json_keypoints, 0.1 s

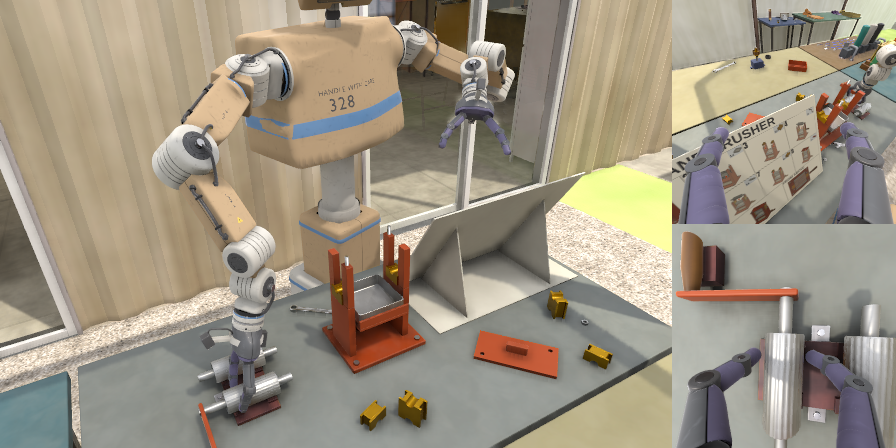R 304 -584 38, 6 -34 -94, -94 30 -17, 51, tips 0 -35 146, 0 33 146. L 389 77 379, 50 -71 -50, -78 -62 11, 126, tips 0 75 146, 0 -74 147. Base. Camera 946 -894 788, -64 59 -49, 70 71 -5
{"right": {"points": [296.4, -542.4, 150.1, 337.6, -594.2, 43.8, 270.4, -573.0, 31.5], "thumb": [0.0, -34.8, 145.6], "index": [0.0, 33.3, 146.1]}, "left": {"points": [329.3, 161.8, 439.2, 332.2, 31.2, 387.6, 445.5, 121.9, 371.0], "thumb": [0.0, 74.6, 146.0], "index": [0.0, -74.1, 146.5]}, "base": [0.0, 0.0, 0.000]}

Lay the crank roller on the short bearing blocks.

{"right": {"points": [295.6, -541.6, 144.2, 338.4, -593.7, 38.2, 268.8, -571.8, 25.2], "thumb": [0.0, -35.6, 145.8], "index": [0.0, 35.1, 146.2]}, "left": {"points": [329.2, 161.8, 439.2, 332.0, 31.2, 387.6, 445.4, 121.9, 371.1]}}
